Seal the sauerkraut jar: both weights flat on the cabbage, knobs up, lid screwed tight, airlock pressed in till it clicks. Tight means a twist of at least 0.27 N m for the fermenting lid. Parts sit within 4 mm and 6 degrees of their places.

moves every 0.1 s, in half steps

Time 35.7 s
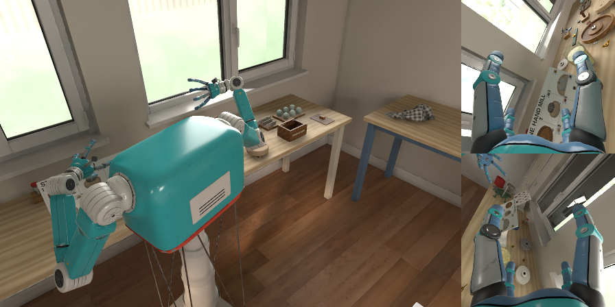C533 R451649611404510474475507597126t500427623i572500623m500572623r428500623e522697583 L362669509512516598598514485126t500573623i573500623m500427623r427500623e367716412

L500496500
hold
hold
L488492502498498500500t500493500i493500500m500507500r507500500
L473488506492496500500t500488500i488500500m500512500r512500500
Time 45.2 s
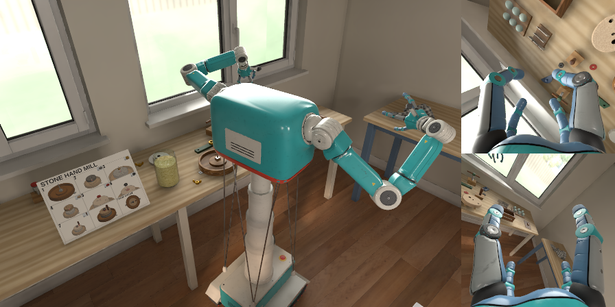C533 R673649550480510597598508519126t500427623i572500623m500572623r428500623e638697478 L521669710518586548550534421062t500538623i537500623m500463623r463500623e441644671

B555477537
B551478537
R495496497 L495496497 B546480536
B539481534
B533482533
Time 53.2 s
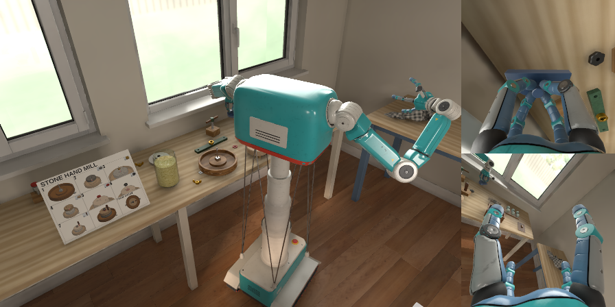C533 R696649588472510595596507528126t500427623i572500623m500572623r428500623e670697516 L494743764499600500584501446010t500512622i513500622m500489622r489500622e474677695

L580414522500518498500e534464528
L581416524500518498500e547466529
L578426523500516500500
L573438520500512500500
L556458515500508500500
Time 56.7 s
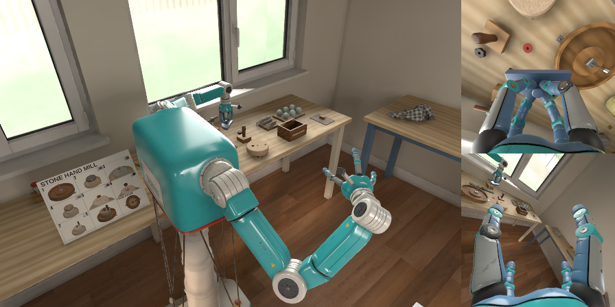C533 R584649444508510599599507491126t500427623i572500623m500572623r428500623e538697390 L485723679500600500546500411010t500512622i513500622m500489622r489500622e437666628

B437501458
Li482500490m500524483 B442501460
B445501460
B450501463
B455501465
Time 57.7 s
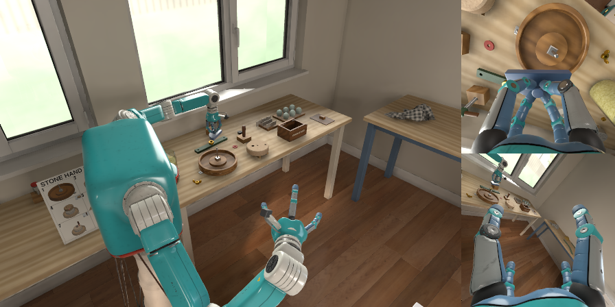C533 R536649406521510597597507478126t500427623i572500623m500572623r428500623e480697356 L469723652500600500534500406010t500512622i513500622m500489622r489500622e413666607

L498496500t500483489m500525482r521500487 B489499481
B495499487
R503498504 L498498502 B494498495
L498498500 B484498505
B472498514
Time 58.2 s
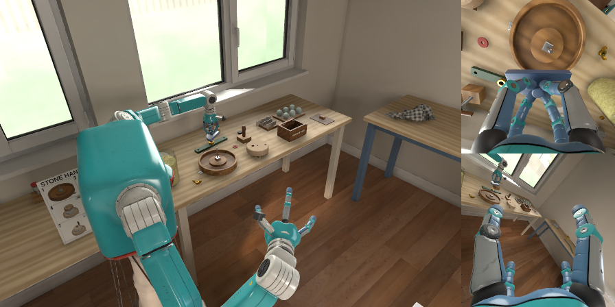C533 R531649405520511597597508479126t500427623i572500623m500572623r428500623e474697353 L462724650499600500535500406010t500512622i513500622m500489622r489500622e407666604

B461499515
B452500521
L498496498 B444500529
R498498498 B440501535
R496496499 B438502539
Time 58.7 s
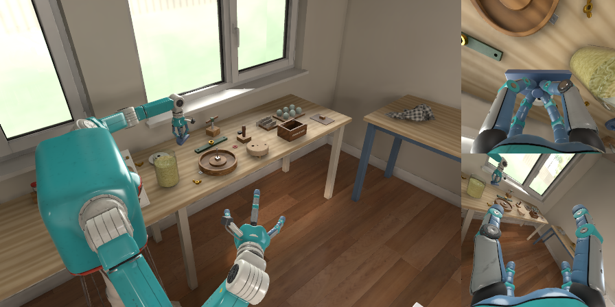C533 R510649402511510599599507488126t500427623i572500623m500572623r428500623e460697347 L418723640500600500543500410010t500512622i513500622m500489622r489500622e371666591

B440502543
L498498500 B444503545
B451503542
B460503539
B473504533
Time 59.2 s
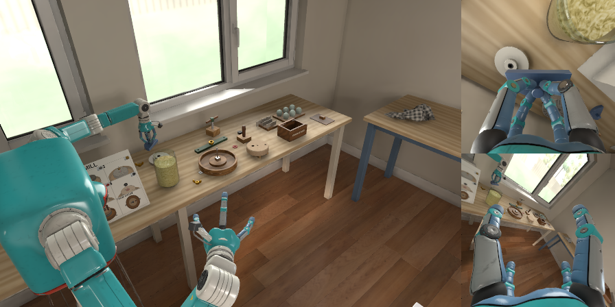C533 R491649400502510599600507497126t500427623i572500623m500572623r428500623e446697340 L377723629500600501551500414010t500512622i513500622m500489622r489500622e334667574

Li483499491m501525482 B485504527
R505500505 L505500503
hold
R501500496 L504496497
hold
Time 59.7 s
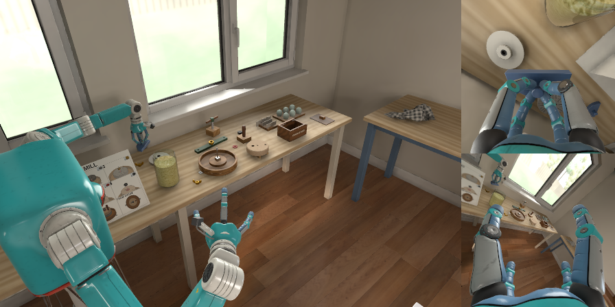C533 R492649405498510599600508501126t500427623i572500623m500572623r428500623e448697342 L369723628500600500555500416010t500512622i513500622m500489622r489500622e324667571

hold
hold
hold
hold
hold
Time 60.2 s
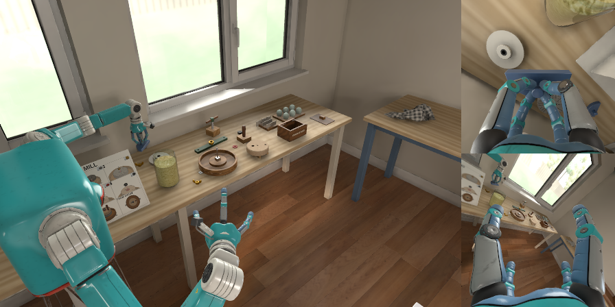C533 R492649405498510599600508501126t500427623i572500623m500572623r428500623e448697342 L368723628500600500555500416010t500512622i513500622m500489622r489500622e324667571

L500484498 B500500500
L503468495i483499491m501525481r520499488
L514444487502500500500
L527430472504500497500
L549436451
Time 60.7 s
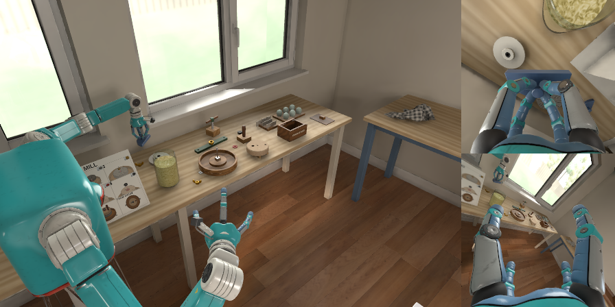C533 R492649405498510599600507501126t500427623i572500623m500572623r428500623e448697342 L373711624501600502555501416010t500512622i513500622m500489622r489500622e322664572

L570454435
L583476426
L583498426498500500500
L574514432496500501500
L564520442496500501500
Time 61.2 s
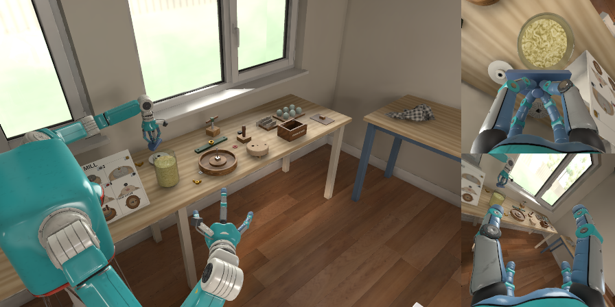C533 R492649405498510599600507501126t500427623i572500623m500572623r428500623e448697342 L394710605501600501555500416010t500512622i513500622m500489622r489500622e330667570

L543522461
L522518479
L506510491
Lt500482488i484499491m501525481r520499488
hold
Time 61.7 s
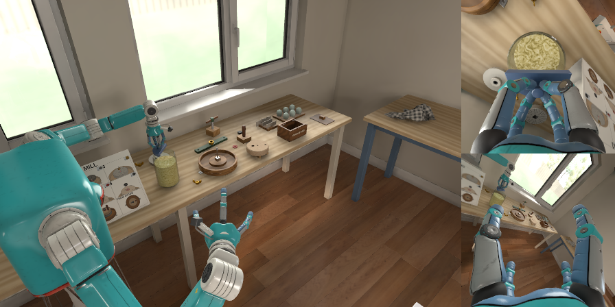C533 R492649405498510599600507501126t500427623i572500623m500572623r428500623e448697342 L399714601500600500555500416010t500512622i513500622m500489622r489500622e334670568

Li484499492m501526481r520499488
Li484499492m501526481r520499488
L498500500i484499492m501526481r520499488
L498504500i484499491m501526481r520499488
L500506500i484499491m501526481r520499488
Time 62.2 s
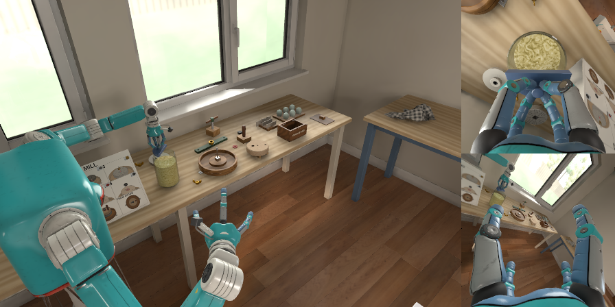C533 R492649405498510599600507501126t500427623i572500623m500572623r428500623e448697342 L398715601500600500555500416010t500512622i513500622m500489622r489500622e334670568

L500506500500500502500i484499492m501526481r520499488
L500506500i484499492m501526481r520499488
L500506500i484499492m501526481r520499488
L498508500502500500500i484499491m501526480r520499488
L498508500i484499491m501526480r519499488
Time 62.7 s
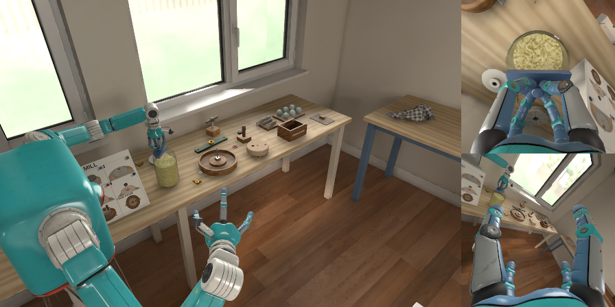C533 R492649405498510599600507501126t500427623i572500623m500572623r428500623e448697342 L398718602500600501555501416010t500512622i513500622m500489622r489500622e335671568

L498506500i484499491m501526480r519499488
L500506498i484499492m501526481r520499488e500498502
L500508498i484499492m502526481r520499488
L498506500i484499492m502526480r519499488
L498506498i484499491m502526480r519499488
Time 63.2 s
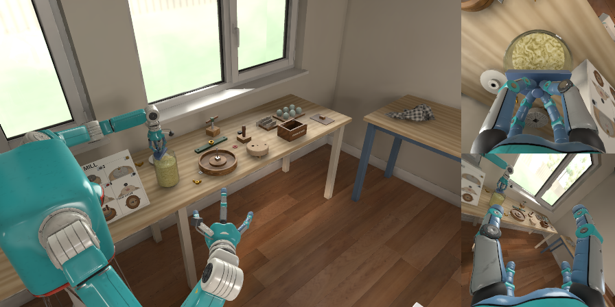C533 R492649405498510599600508501126t500427623i572500623m500572623r428500623e448697342 L399720602500600501555501416010t500512622i513500622m500489622r489500622e335671568

L498506498i484499491m502526480r519499488
L498508498i484499492m502526481r519499489
L498508498i484499492m502526481r519499489
L498506500i484499492m502526480r519499488
L498506500i484499491m502526480r519499488
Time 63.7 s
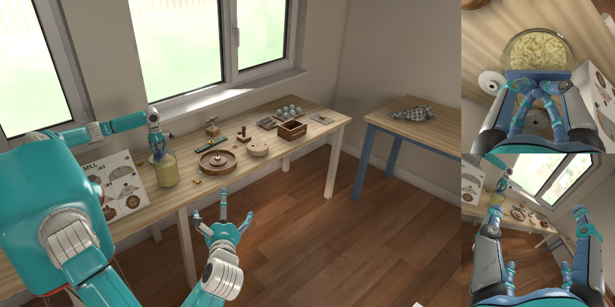C533 R492649405498510599600507501126t500427623i572500623m500572623r428500623e448697342 L398724602500600501555501416010t500512622i513500622m500489622r489500622e335673567

L498506498i484499491m502526480r519499488
L496508499i484499492m502526481r519499489
L498508498500500502500i484499492m502526481r519499489
L498506498i484499492m502526481r519499489
L500504500500500502500i484499491m502526480r519499488
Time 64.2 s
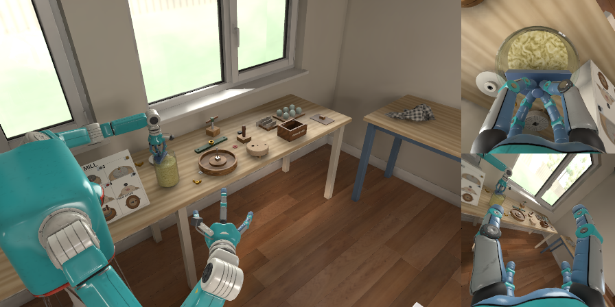C533 R492649405498510599600507501126t500427623i572500623m500572623r428500623e448697342 L398727602499600501555502416010t500512622i513500622m500489622r489500622e335674567

L500506500501500504500i484499491m502526480r519499488
L502506498i484499492m502526480r519499489
L502508498500500502500i484499492m502526480r519499489
L500508498i484499492m502526480r519499489
L498506500i484499492m502526480r519499489
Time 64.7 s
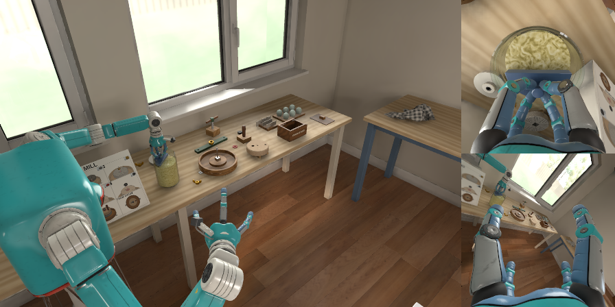C533 R492649405498510599600507501126t500427623i572500623m500572623r428500623e448697342 L398729602496600501555503416010t500512622i513500622m500489622r489500622e337675566

L498508500i484499492m502526480r519499489
L500508498i484499492m502526480r519499489
L500506498i484499492m502526480r519499489
L498496498i484499492m502526480r519499489
Li484499492m502526480r519499489
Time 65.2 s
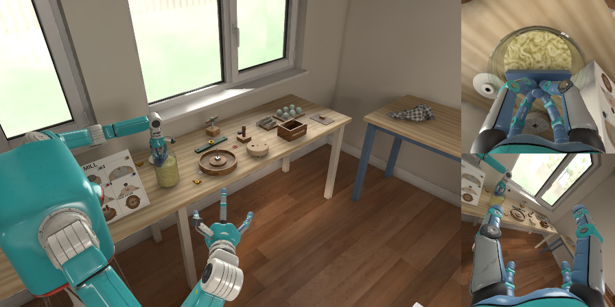C533 R492649405498510599600507501126t500427623i572500623m500572623r428500623e448697342 L398731602496600501555503416010t500512622i513500622m500489622r489500622e337675566

Li484499492m502526480r519499489
Li484499492m502526480r519499489
Li484499492m502526480r519499489
Li484499492m502526480r519499489
Lt500485490i487499493m502522484r515499491
L498498498500500502500t500494497i495500498m501509495r506500497
L498500498501500504500t500501500i501500500m500499500r499500500
L498498498501500506500t500502500i502500500m500498500r498500500
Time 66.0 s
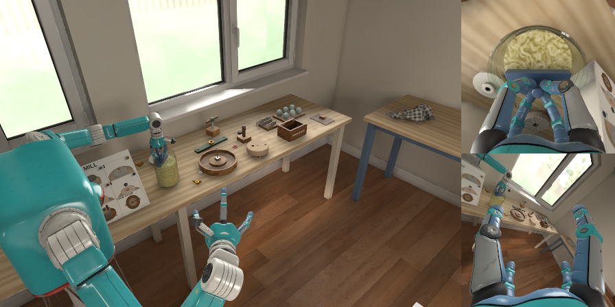C533 R492649405498510599600507501126t500427623i572500623m500572623r428500623e448697342 L398731602495600502555504416012t500513622i514500623m500488622r488500622e338675565

L498498498501500506500t500503500i503500500m500498500r497500500
L496496499502500508500
L496494499502500508500
L498492500502500508500t500499500
L498492500504500507500r497500501
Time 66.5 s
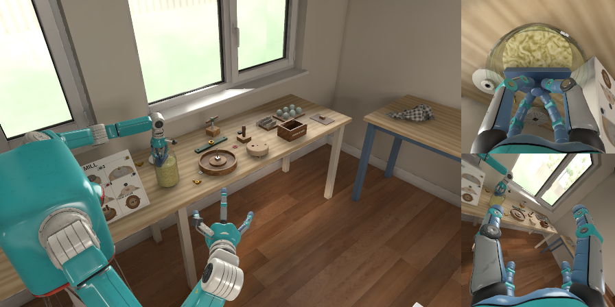C533 R492649405498510599600508501126t500427623i572500623m500572623r428500623e448697342 L398730602488599503554509416017t500516622i517500623m500486622r487500622e341674565

L498488500m500499499r497500500
L498480498i499500499r497500500
L498462498500502500500t500499499i498500499
L498444498500504498500r500500501
L491420504503510493500t500501500i500500501m500499501r499500500
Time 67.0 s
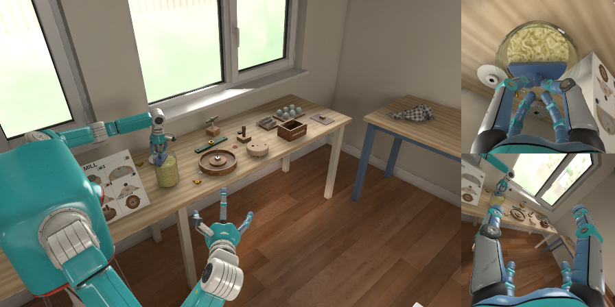C533 R492649405498510599600507501126t500427623i572500623m500572623r428500623e448697342 L398723602487599504553511416016t500515622i516500622m500485621r484500622e341671566

L478398513508518488500t500502501i501500501m500498502r498500501
L452390526517524482500t500502501m500497501
L426398538526528478500t500502501i501500500m500498501
L403422544534532479500e356464513
L387444548540532484500i501500500r499500500
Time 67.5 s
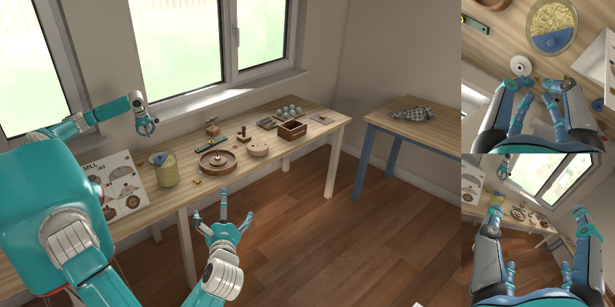C533 R492649405498510599600507502126t500427623i572500623m500572623r428500623e448697343 L383698611506597525535521409022t500517623i517500623m500482623r483500623e314662572

L379468545541532492500
L375486538541532502500
L377502525535530511500
L377512517527528521500e400400451
L378526505516528527500e437362450
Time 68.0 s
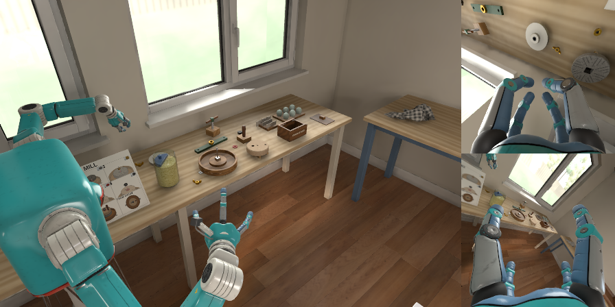C533 R492649405498510599600507502126t500427623i572500623m500572623r428500623e448697343 L350695620514584552506552415022t500518623i518500623m500482623r482500623e277644562

L380538490509528533500
L382548473503528536500e518352458
L388554460499528535500e532388469
L393558448493530534500
L401564437484530532500
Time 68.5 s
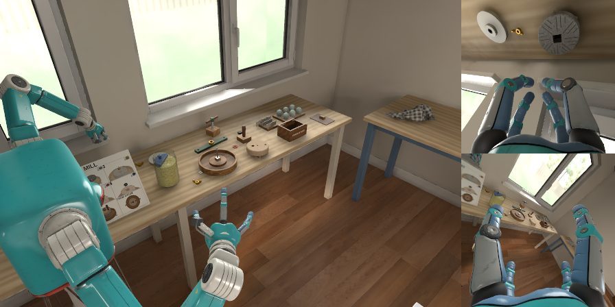C533 R492649405498510599600507501126t500427623i572500623m500572623r428500623e448697343 L319709612502586552467549420022t500518623i518500623m500482623r482500623e279611552

L409568427475530528500
L419566423466530523500
L428566419461528518500
L436568417458528513500
L442570416458528505500
